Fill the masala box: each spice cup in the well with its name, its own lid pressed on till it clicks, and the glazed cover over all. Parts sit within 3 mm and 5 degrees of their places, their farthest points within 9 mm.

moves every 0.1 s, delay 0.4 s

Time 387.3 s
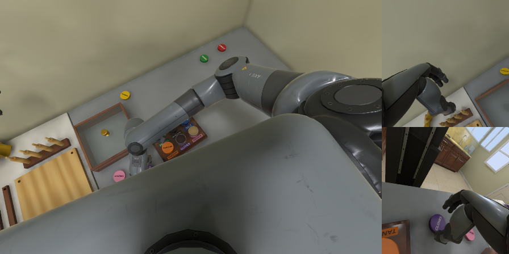C569 R453677268499600498485498401058t516509624i527584625m506584624r487540566e527590318 L366594306501600501555500416053t517488624i527419625m506419625r487459566e379520199 E477569

Rt500504500i500495500m500496500
R501502500t500499500i500501500m500496500
Rt500501500i500499500m500500501
Rt501506500i500497500m500499500r500500499
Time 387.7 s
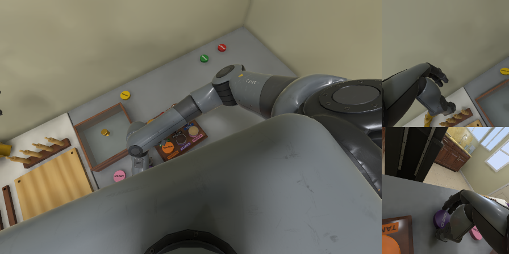C569 R453682269499600498485498401048t517514624i526578625m506578624r487540566e527591316 L366594306501600501555500416053t517488624i527419625m506419625r487459566e379520199 E477569

Rt501512499i500494499m500496499r500500497
R500501501t501515498i499493499m500494498
R500500500r500500497
R500498500t501515498i499493499m500494499r500500497
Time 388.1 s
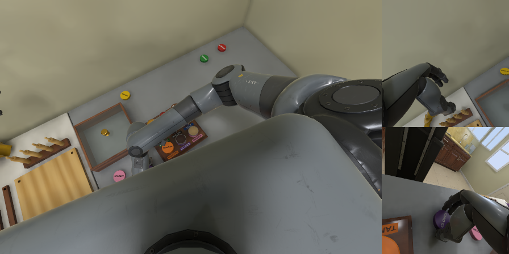C569 R453682268499600498485498401047t517513624i526577625m506577625r487540566e527591316 L366594306501600501555500416053t517488624i527419625m506419625r487459566e379520200 E477569

R500496500
R500489500r500500497
R501481500
R502469501r500501497e504485515
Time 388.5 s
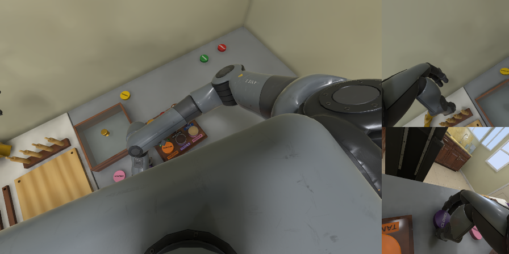C569 R453681268499600498485498401045t516515623i526576625m506576624r487540562e527591316 L366594306501600501555500416053t517488624i527419625m506419625r487459566e379520199 E477569

R503460503500499500500
R509457509500498500500
R517459516499497499500r500501498
R526469524499497499500
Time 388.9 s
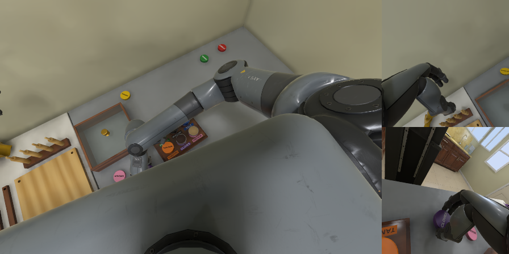C569 R453673269499600498485498401044t516515623i526576625m506576625r487541559e528587320 L366594306501600501555500416053t517488624i527419625m506419625r487459566e379520199 E477569

R533481531500497500500
R537492535500497500500e535481512
R538498536500497499500
R536501535499497499500
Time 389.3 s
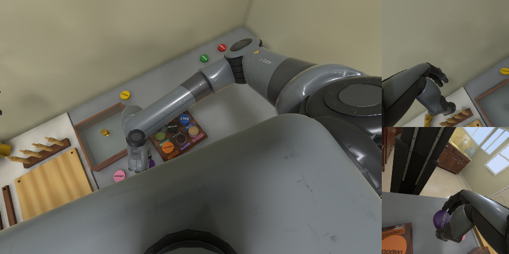C569 R460656275499600498489498401044t516515623i526576625m506576625r487542557e537578329 L366594306501600501555500416053t517488624i527419625m506419625r487459566e379520199 E477569

R535502533499497499500
R531503528
R525505524
R517507517501499500500
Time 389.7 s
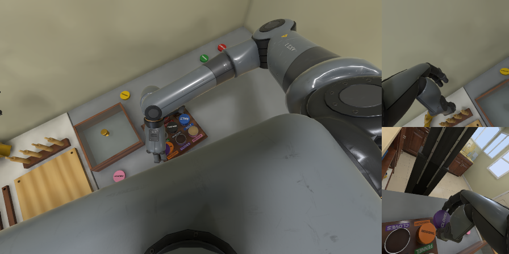C569 R476654290499600498493497400044t516515623i526576625m506576625r487542556e553571332 L366594306501600501555500416053t517488624i527419625m506419625r487459566e379520199 E477569

R511509510
R505510504
R501510501500500499500
R499508500
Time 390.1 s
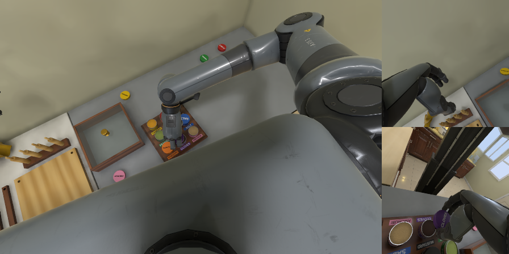C569 R487656301499600498495498400044t516515623i526576625m506576625r487542556e562568331 L366594306501600501555500416053t517488624i527419625m506419625r487459566e379520199 E477569

R499505500
R500503500e498498501
hold
hold
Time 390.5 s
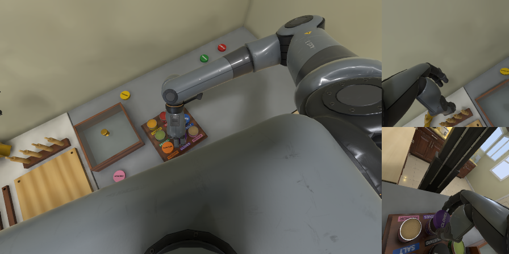C569 R488660302500600498496498400044t516515623i526576625m506576625r487542556e562570331 L366594306501600501555500416053t517488624i527419625m506419625r487459566e379520199 E477569

hold
R499506501t503523496i499488498m500489497r500500501
R499512501t504535490i499482496m500484494
R500513500t505537490i498481496m500483494r500501500
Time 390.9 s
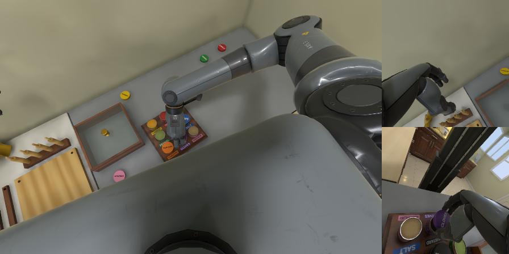C569 R488661302500600498496498400044t516515623i526576625m506576625r487542556e561570331 L366594306501600501555500416053t517488624i527419625m506419625r487459566e379520199 E477569

R500512500t505537489i498480496m500482494
R500510500
R500508500
R500507500
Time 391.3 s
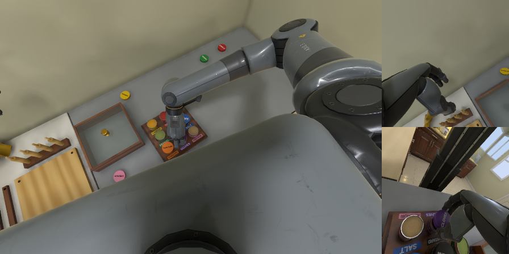C569 R488665302500600498496498400043t516516623i526576625m506575624r487542557e560572330 L366594306501600501555500416053t517488624i527419625m506419625r487459566e379520199 E477569

R500507500
R500507500
R500507500
R501509500
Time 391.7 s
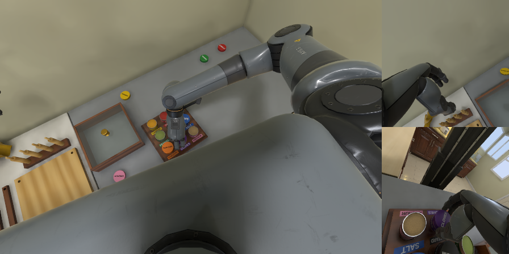C569 R488668302500600498496498400043t517516623i526576625m506575624r486543557e559574330 L366594306501600501555500416053t517488624i527419625m506419625r487459566e379520199 E477569

R501511500
R501511500
hold
hold
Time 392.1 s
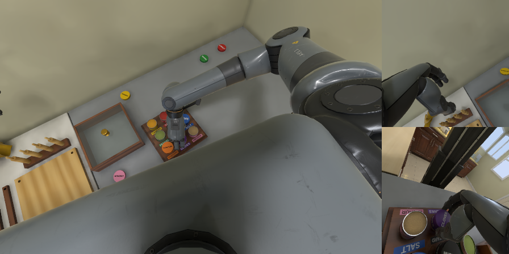C569 R487670303500600498496498400043t517516623i526576625m506575624r486543557e558575330 L366594306501600501555500416053t517488624i527419625m506419625r487459566e379520200 E477569

R501507500t501520496i499490498m500491498
R501504500t500501500i500500501m500499500
R501502500t500499500i500501500m500501500
R501500501t500499500i500502500m500502500
Rt500499500i500502500m500502500
R500498500
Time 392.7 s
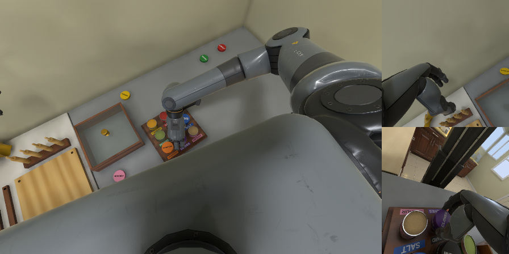C569 R488670302500600498496498400044t517515623i526576625m506575624r486543557e558575330 L366594306501600501555500416053t517488624i527419625m506419625r487459566e379520200 E477569

R497490498t500493500i501507500m500507500r500499503
R492483495t500494500m500509500r500499505
R480481488500502500500t500496500i500505499m500506500r500499505e490494505
R467483481500505500500r500499505e480499504
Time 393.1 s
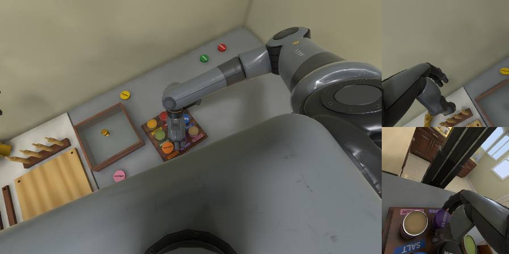C569 R488670302500600498496498400048t517513623i526579625m506578624r486543557e559575329 L366594306501600501555500416053t517488624i527419625m506419625r487459566e379520199 E477569

R458489475500507500500t500501500m500499501r500499505e473506500
R454495473500508500500r500499504e468512496
R454498472500509500500r500499503e467513494
R454499472500510501500e467512492
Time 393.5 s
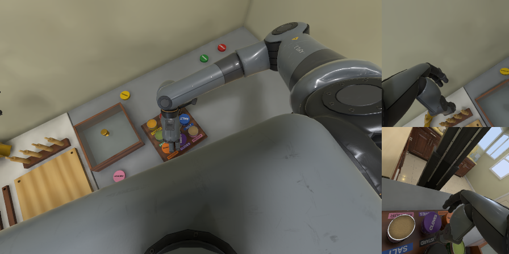C569 R479662297500600498492498400061t517508623i527585624m506585624r487542562e554573331 L366594306501600501555500416053t517488624i527419625m506419625r487459566e379520199 E477569

R454500472500510501500e466512490
R454500472500510501500e465511487
R454500472500511501500
R453500472500511501500
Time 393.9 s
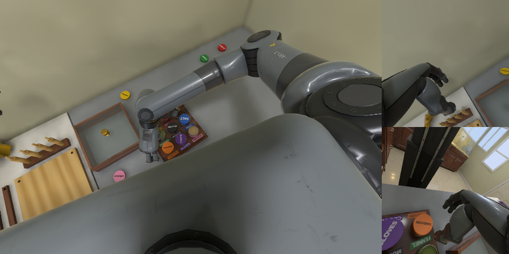C569 R459661286500600498479498402059t517509623i527585624m506584625r487540566e540578329 L366594306501600501555500416053t517488624i527419625m506419625r487459566e379520199 E477569

R454503473500509501500
R456506474501508501500
R464512478501507501500
R473517483500506501500
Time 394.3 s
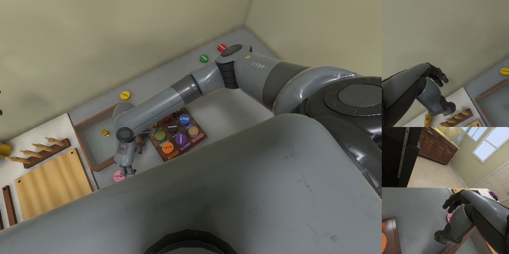C569 R441661275500600497466498406059t517509623i527585624m506584625r487540567e528582324 L366594306501600501555500416053t517488624i527419625m506419625r487459566e379520199 E477569

R484519491
R493517497
R499512500i500499500
R501508500
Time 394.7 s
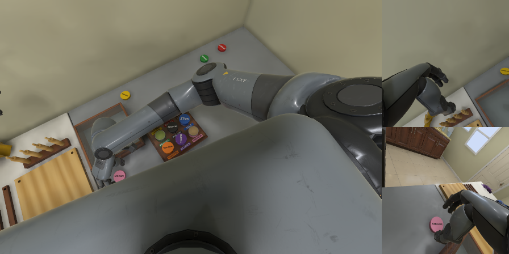C569 R423666264499600498454498411059t517509623i527585624m506584625r487540567e511588311 L366594306501600501555500416053t517488624i527419625m506419625r487459566e379520200 E477569

hold
R500502500500501500500
hold
hold
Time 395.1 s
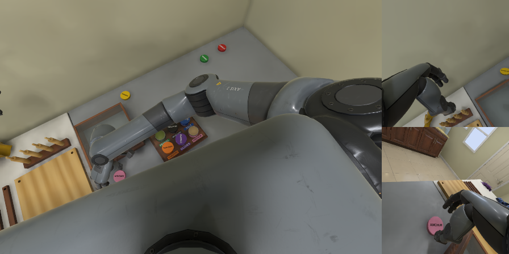C569 R421671263499600498454497411059t517509623i527585624m506584625r487540567e508589307 L366594306501600501555500416053t517488624i527419625m506419625r487459566e379520199 E477569

hold
R500513501
R500524502t500504500i500496500m500497499
R500522501t500506500i499494500m500495499e493505489
R499514500m500495500
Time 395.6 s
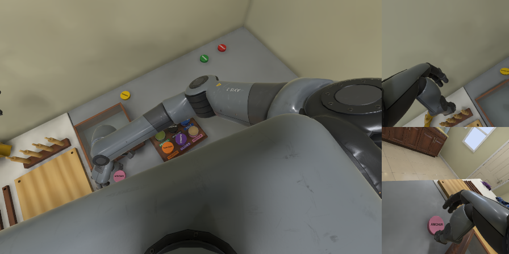C569 R420672263499600498453497412059t517509623i527584624m506584625r487540567e508590307 L366594306501600501555500416053t517488624i527419625m506419625r487459566e379520199 E477569

R499508500t500505500i500495500m500496500
R501506501t500504500i500495500m500496500
Rt500499500i500499500m500495500
R501502500i500501500
